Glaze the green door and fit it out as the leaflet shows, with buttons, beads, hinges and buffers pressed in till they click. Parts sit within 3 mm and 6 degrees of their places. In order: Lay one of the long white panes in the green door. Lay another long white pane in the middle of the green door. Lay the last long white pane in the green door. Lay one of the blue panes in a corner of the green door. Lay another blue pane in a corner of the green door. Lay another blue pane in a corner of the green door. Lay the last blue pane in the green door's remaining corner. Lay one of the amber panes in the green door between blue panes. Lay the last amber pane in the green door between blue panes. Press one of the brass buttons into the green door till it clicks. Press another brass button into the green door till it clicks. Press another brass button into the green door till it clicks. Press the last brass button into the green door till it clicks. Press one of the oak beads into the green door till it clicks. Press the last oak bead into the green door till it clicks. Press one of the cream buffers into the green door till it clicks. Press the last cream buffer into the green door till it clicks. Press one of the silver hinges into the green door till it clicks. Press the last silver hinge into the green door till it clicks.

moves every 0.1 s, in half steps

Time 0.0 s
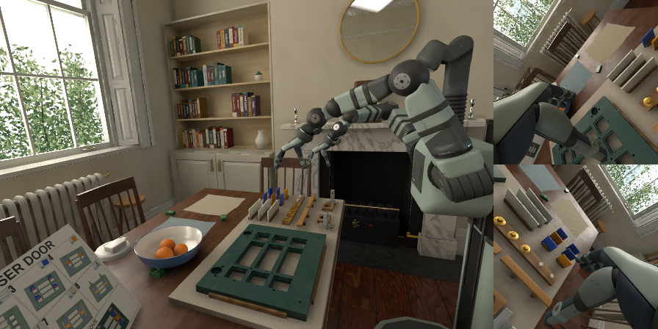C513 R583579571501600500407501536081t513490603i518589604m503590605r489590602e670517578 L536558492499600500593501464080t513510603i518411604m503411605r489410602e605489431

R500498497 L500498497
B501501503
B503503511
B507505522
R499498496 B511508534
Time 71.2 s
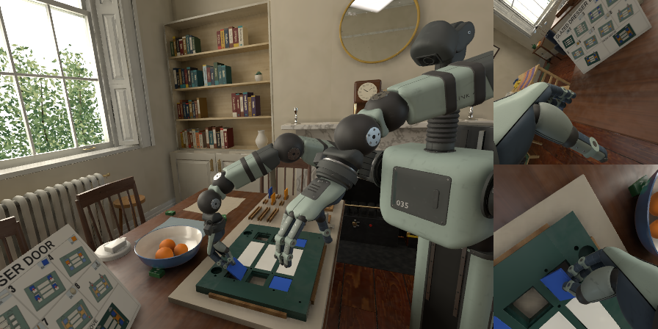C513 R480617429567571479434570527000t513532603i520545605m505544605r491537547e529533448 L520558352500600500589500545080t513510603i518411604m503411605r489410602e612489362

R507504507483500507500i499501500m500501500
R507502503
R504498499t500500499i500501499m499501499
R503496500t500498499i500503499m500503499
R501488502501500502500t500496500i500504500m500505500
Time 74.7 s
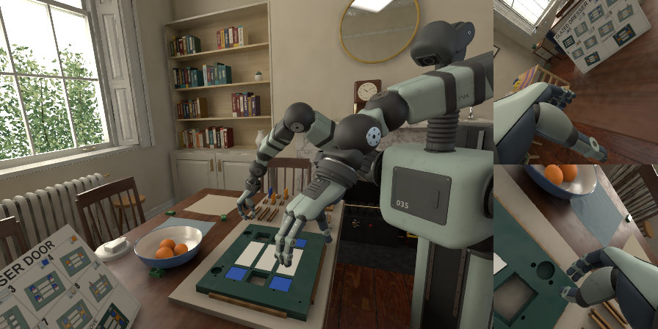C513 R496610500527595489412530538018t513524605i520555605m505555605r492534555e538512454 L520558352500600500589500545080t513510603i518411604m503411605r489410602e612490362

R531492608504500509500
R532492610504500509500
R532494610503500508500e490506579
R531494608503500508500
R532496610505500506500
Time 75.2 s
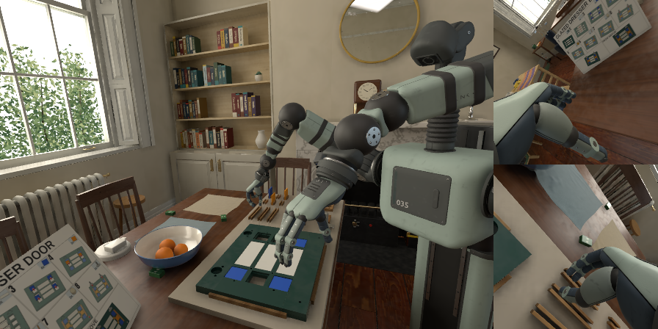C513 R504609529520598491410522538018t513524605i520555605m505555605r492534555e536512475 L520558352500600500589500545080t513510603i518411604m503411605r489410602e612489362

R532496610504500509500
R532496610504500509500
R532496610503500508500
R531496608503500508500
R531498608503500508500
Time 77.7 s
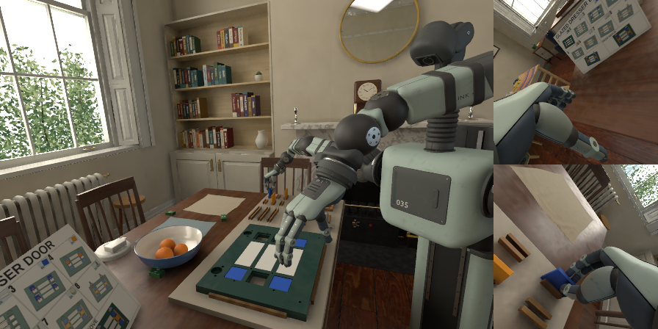C513 R524618603502600500408502540009t513529605i520552605m505550605r492534555e565549537 L520558352500600500589500545080t513510603i518411604m503411605r489410602e611490362

Rt500505500i500496500m500495500
Rt500505500i500496500m500495500
R502498496t500505500m500495500
Rt500500499i500496500m500500499
Rt500500499i500496500m500500499
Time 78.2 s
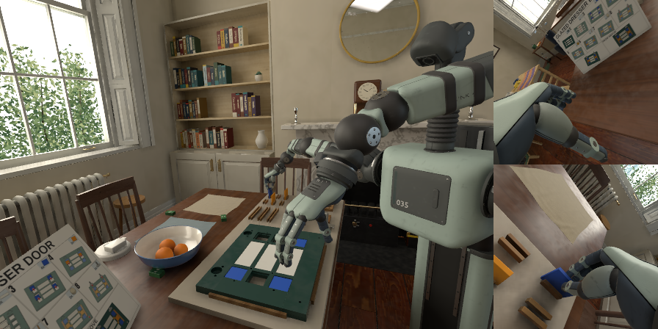C513 R524618603502600500408502540003t513532605i520547605m505547606r492534555e565550537 L520558352500600500589501545080t513510603i518411604m503411605r489410602e611490362

hold
Rt502521492i499494497m499490496r500500499
R503494498t505538480i497486493m499482491r500500498
R503474498t508546468i495480488m498478486r500500497
R503450493t507543469m499477485
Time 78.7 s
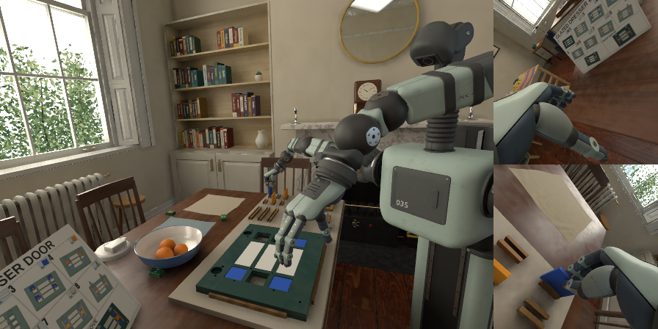C513 R524615603502600500408502540000t513535604i521546605m505546606r492534553e565549536 L520558352500600499589500545080t513510603i518411604m503411605r489410602e611490362

R499438474499500496500m499477484r500500498
R493438453497500490500i494479487m498477484r500500498
R488446432495500486500r500500498
R486464412496500484500
R482482392495500479500r500500498
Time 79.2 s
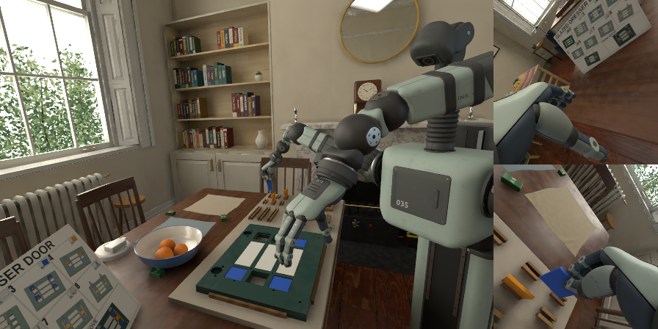C513 R521602587513599497409513540000t513535604i520546605m505546606r492534550e551533524 L520558352500600499589501545080t513510603i518411604m503411605r489410602e611490362

R481492385494500477500e427460402
R483494384493500480500
R484496386493502480500r500501498
R484498386492502479500
R483498387494500477500
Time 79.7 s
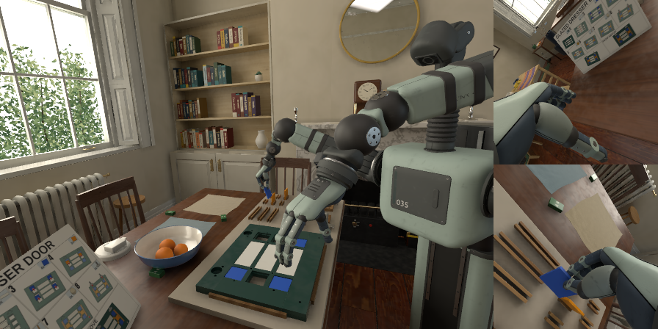C513 R516601556531595491414532539000t513535604i520546605m505546606r492535547e534526497 L520558352500600499589501545080t513510603i518411604m503411605r489410602e611489362

R483500387495500479500e475486404
R481502385493502480500r500501499e487484406
R483504387493502480500
R482506390495500479500
R481510388495500479500
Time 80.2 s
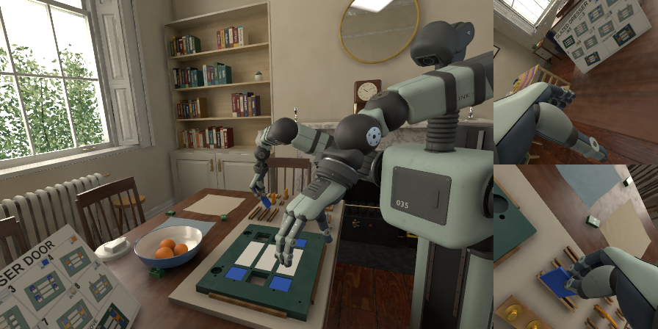C513 R511603526548587487422549538000t513535604i520546605m505546606r492536546e529524472 L520558352500600499589501545080t513510603i518411604m503411605r489410602e612490362

R481512388495502479500
R483514387496502481500
R481514388494502482500t508541470i495478488m498476483r500501500
R482516390493502480500e504514450
R483518391493500480500
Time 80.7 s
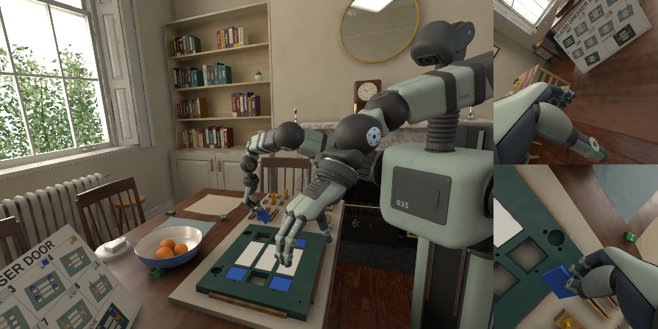C513 R506607497563575482433565536000t514535604i519547605m505545605r492536546e530526454 L520558352500600500589501545080t513510603i518411604m503411605r489410602e612489362

R484522403494500482500
R488524425497500485500
R495522455497502490500t505541470i496476487m498479485
R500512480
hold
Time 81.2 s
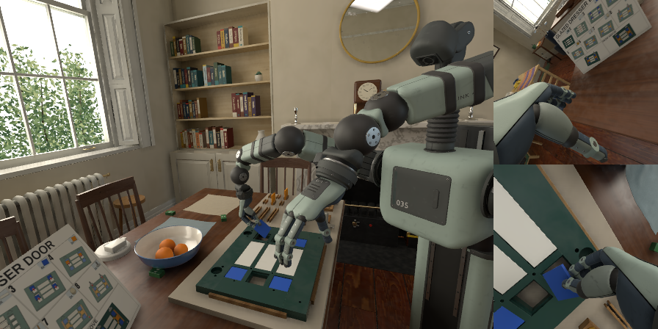C513 R503612483570568480440572535000t515535604i519547605m505544605r492537546e530529450 L520558352500600500589500545080t513510603i518411604m503411605r489410602e612489362

hold
hold
R503498500495496504500
R501500502491492504500
R502502503488490504500
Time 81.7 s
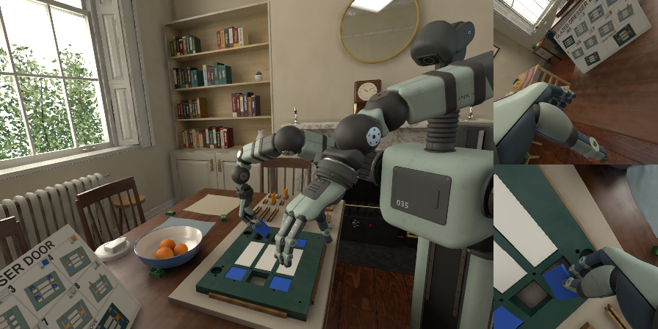C513 R503612483569569479437572529000t515535604i519547605m505544605r492537546e530528451 L520558352500600500589500545080t513510603i518411604m503411605r489410602e612489362

R502504503486488505500
R504504502485488506500t503541470e497490527
R504502502485488503500
R504500502488488504500
R504502502491490504500
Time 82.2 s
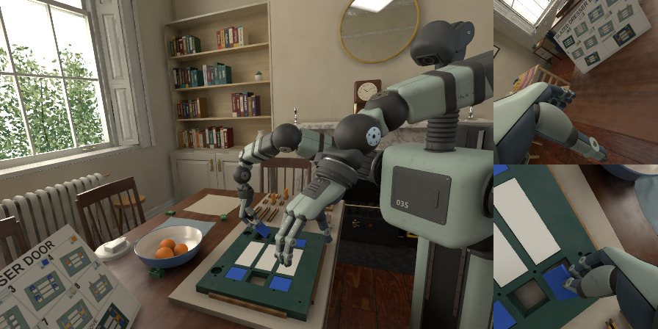C513 R503613484569569478432572513000t514535604i519547605m505544605r492537546e529527457 L520558352500600499589501545080t513510603i518411604m503411605r489410602e612489362

R504504499492496503500
R503506498
R503508498
R502508496
R501506494
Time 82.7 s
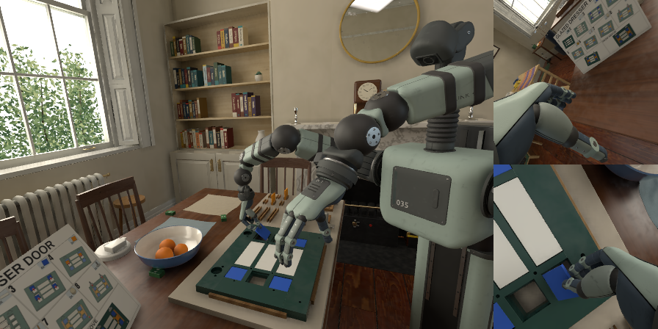C513 R503616484569569477431572511000t514535604i519547605m505544605r492537546e528528458 L520558352500600500589500545080t513510603i518411604m503411605r489410602e612489362

R500504493498500501500t501533481i497482491m498484490
R504504499489500505500t500512495i499493497m499494497
R507506507481500508500t500499500i500501500m499500500e496494542
R507506507485500506500m500501500e499490540
R505502504i500501500e501492522
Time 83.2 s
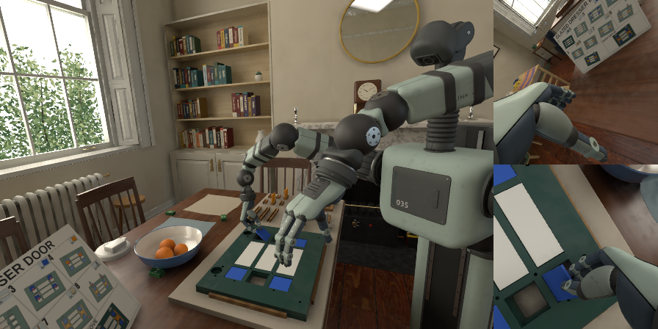C513 R504618484566569470428570504003t515533605i519549606m505546605r492537546e528527464 L520558352500600499589501545080t513510603i518411604m503411605r489410602e612489362

Rt500500499m501501500
R503496498t500498500i500502500m500503500
R500488500501500502500t499493499i500506499m500506499r500499502
R495482504505504504500t498493500i500506500m500506500r500498505
R492492503513510511500t499495500i500504500m500504500r500498506
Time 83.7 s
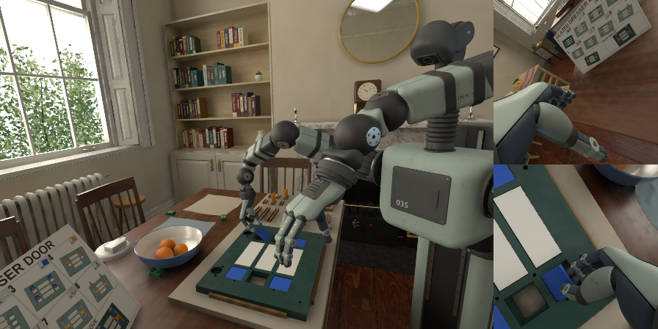C513 R503616485564571471427568507014t514527604i519555605m505552605r492535550e529525464 L520558352500600500589500545080t513510603i518411604m503411605r489410602e612489362

R491506501521514515500t499499500i500501500r500498506
R491512501522512516500i500498500r500499504
R491512501518512514500m500499500r500500503
R491512504517510513500i500497500
R492510503515510511500r500500501
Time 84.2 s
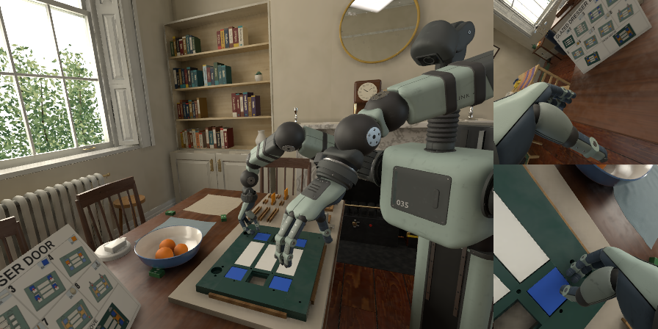C513 R500619485552582477422557524014t513527604i519554605m505552605r492534555e530526453 L520558352500600500589500545080t513510603i518411604m503411605r489410602e612489362

R503504498515510511500
R516500491514510509500
R519498492510506507500
R513498493
R500494500502502503500
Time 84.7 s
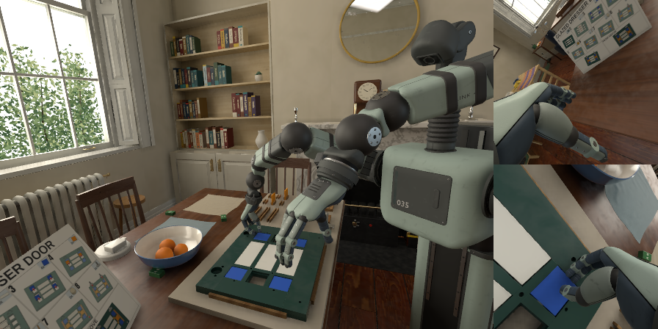C513 R501620484545588483420548535013t513527604i519552605m505552605r492534556e533526443 L520558352500600500589500545080t513510603i518411604m503411605r489410602e612489362

R491492504505504504500
R491492504
hold
hold
hold
R509480513501500504500t500498500i500502500m500503500
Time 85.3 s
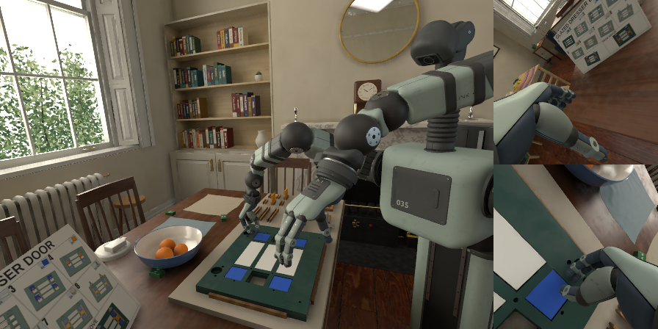C513 R499619485544589484420546537013t513527604i519552605m505552605r492534556e534525443 L520558352500600500589500545080t513510603i518411604m503411605r489410602e612489362

R518464532502500506500
R530466562503498508500t500498500
R540478590503498510500e488490545
R545484603504500512500e484494561
R547486609504500512500e484492570
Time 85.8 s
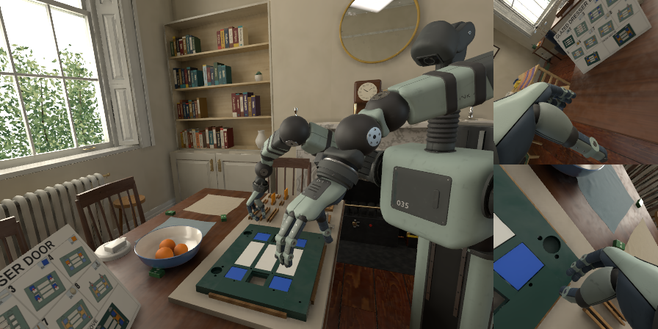C513 R506613500537592486416540538017t513524604i519554605m505555605r492534556e533521452 L520558352500600500589500545080t513510603i518411604m503411605r489410602e612490362

R547486607504498512500
R547486607504498512500
R549486605505500511500
R548488604505500511500
R546490605505500514500
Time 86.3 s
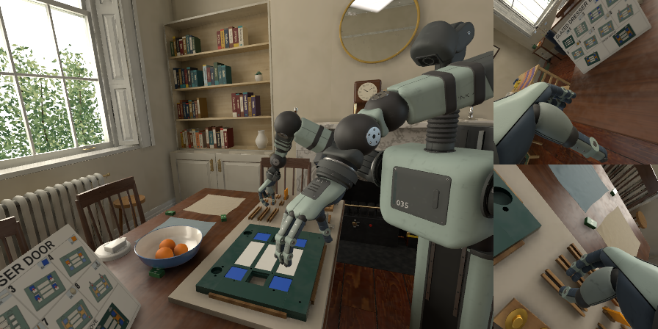C513 R518610528528596490412529538017t513524604i519554605m505555605r492534556e532518476 L520558352500600500589500545080t513510603i518411604m503411605r489410602e612490362

R547492607505500514500
R547494607504500512500e522512602
R547494607505500511500
R547494607507500513500
R546496605505500514500
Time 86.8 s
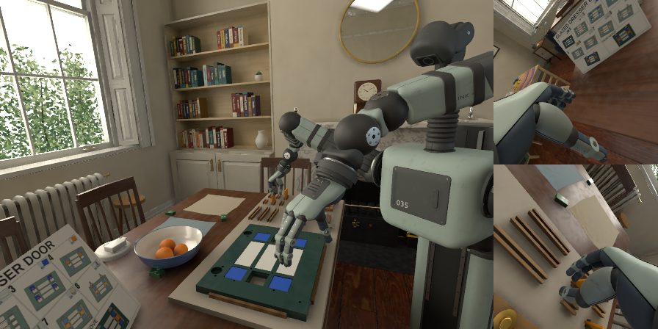C513 R531609559516599494409517539017t513524604i519554605m505555605r492534556e540520503 L520558352500600500589500545080t513510603i518411604m503411605r489410602e612490362

R547498607505500514500
R548500604505500514500
R546502602507500513500
R544506599505500511500
R535514576504500509500
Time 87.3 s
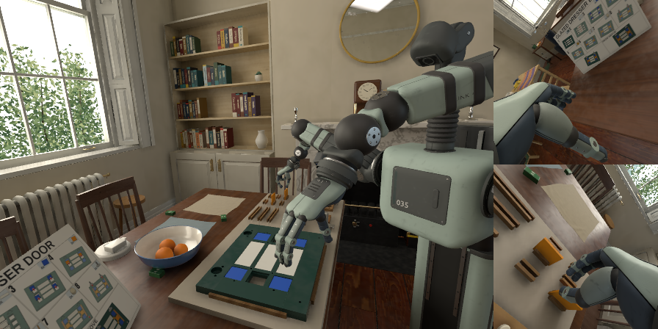C513 R543610587505600499408505539017t513524604i519554605m505555605r492534556e556531527 L520558352500600500589500545080t513510603i518411604m503411605r489410602e611490362

R525520551503500508500
R513512525
R505502506
hold
hold
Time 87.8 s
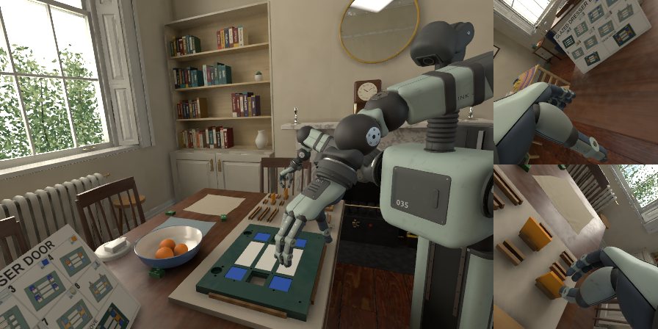C513 R545613594502600500408501539017t513524604i519554605m505555605r492534556e561537532 L520558352500600500589500545080t513510603i518411604m503411605r489410602e611490362

R502508499
R502518499
R503520498
R502518499t500501500i500499500m500498500
R502512499t500505500i500495500m500495500
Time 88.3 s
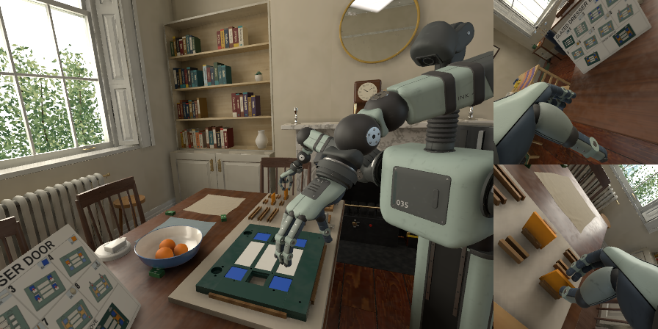C513 R545616594502600500408501539017t513524604i519554605m505555605r492534556e561539533 L520558352500600500589500545080t513510603i518411604m503411605r489410602e611490362

R502506499
Ri500495500m500495500e496512501
Rt500504500i500495500m500495500
Rt500504500i500495500m500495500
Rt500504500i500495500m500495500
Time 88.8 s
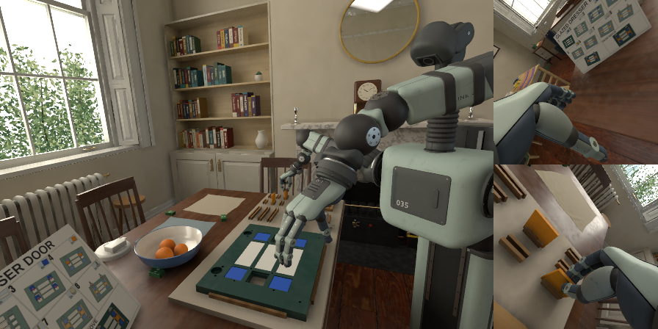C513 R545618594502600500408502539005t513530604i520547606m505548605r492534556e560540533 L520558352500600500589500545080t513510603i518411604m503411605r489410602e611490362

R503498498t499500500i500496500
Rt502517493i498492496m499493496r500500499
Rt505533481i496484491m498485490r500500497
Rt507542470i495479487m498481486
R502494499
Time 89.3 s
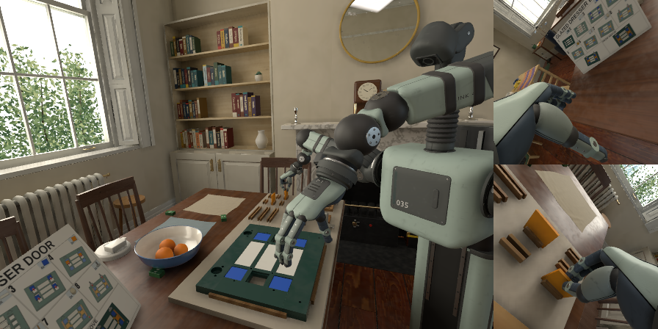C513 R545618594502600500408501539000t513533604i520544605m506544605r492534553e560540533 L520558352500600500589500545080t513510603i518411604m503411605r489410602e611490362

R500474497m497480486r500500498
R500454490499500498500i495478487r500500498
R492454459498502494500r500500498
R480464424497502490500
R472478399497500485500t507539472i495478487r500500498e441430422
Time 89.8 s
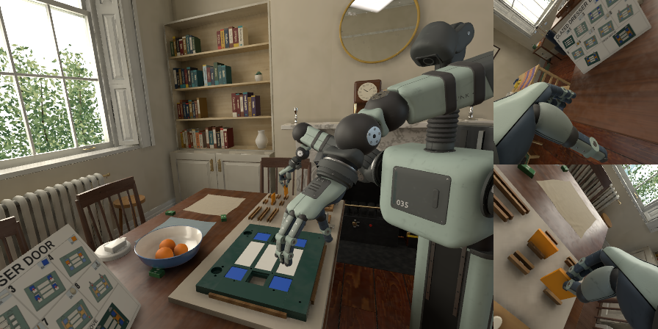C513 R543609586505600499409505540000t513534603i519544605m506545605r492534551e554531525 L520558352500600499589501545080t513510603i518411604m503411605r489410602e611490362

R470488393497500485500
R472492392495500486500
R473496394495500486500r500501498
R473496394495500486500
R472494392495500486500
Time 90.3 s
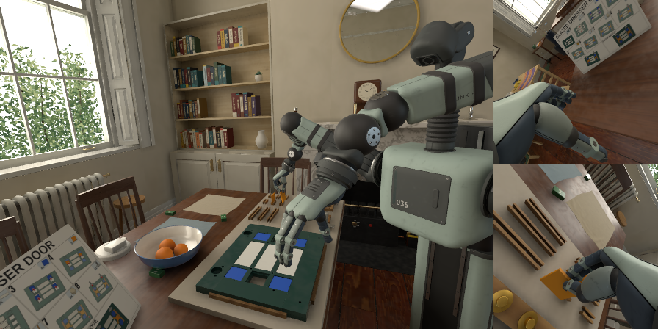C513 R535608558518598496410518540000t513534603i520544605m506545605r492535548e539520501 L520558352500600499589501545080t513510603i518411604m503411605r489410602e611489362

R472492392496500488500
R473494394498502487500r500501499
R473494394495502486500
R473494394495500486500
R474496395496500488500
